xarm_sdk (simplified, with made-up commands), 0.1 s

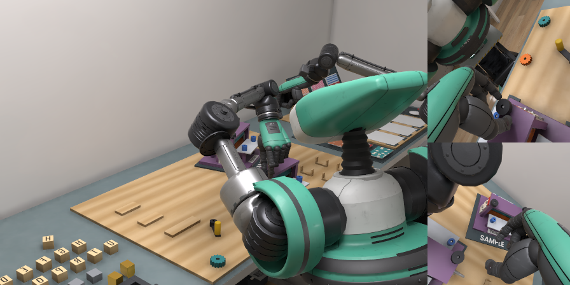R 581 -161 1051, 0 0 -100, 91 42 0, 20, tips 15 22 124, 15 71 125, 7 43 74, -10 40 66, -21 40 59. L 460 -17 952, 0 -1 -100, 97 -25 0, 18, tips 16 -24 124, 15 -70 125, 6 -44 64, -10 -42 56, -22 -42 51. Base. Camera -663 769 1566, 82 -45 -37, -47 -88 2
right.set_servo_cartesian([580.8, -160.7, 1051.2, -179.9, 0.1, 114.6])
right.set_gripper_position(174)
right.move_thumb(15.5, 22.3, 124.2)
right.move_index(15.1, 70.8, 125.0)
right.move_middle(6.6, 43.2, 74.1)
right.move_ring(-9.8, 40.2, 65.7)
right.move_little(-21.3, 39.5, 59.2)
left.set_servo_cartesian([460.2, -16.5, 952.1, 179.7, 0.4, 75.7])
left.set_gripper_position(162)
left.move_thumb(16.5, -24.1, 124.3)
left.move_index(14.8, -70.3, 125.4)
left.move_middle(6.3, -44.4, 63.7)
left.move_ring(-9.8, -41.9, 56.3)
left.move_little(-21.9, -41.8, 51.2)
base.move(0.0, 0.0, 0.0)

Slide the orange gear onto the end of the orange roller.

right.set_gripper_position(173)
right.move_thumb(15.6, 22.1, 124.2)
right.move_index(15.0, 70.5, 124.9)
right.move_middle(6.5, 43.3, 74.3)
right.move_little(-21.0, 39.5, 59.3)
left.set_servo_cartesian([460.6, -16.6, 962.7, 179.7, 0.4, 75.8])
left.set_gripper_position(175)
left.move_thumb(15.8, -22.6, 124.3)
left.move_index(14.8, -70.4, 125.4)
left.move_middle(6.3, -44.7, 68.9)
left.move_ring(-9.9, -40.5, 61.9)
left.move_little(-21.9, -40.8, 54.2)
base.move(0.0, 0.1, 0.0)
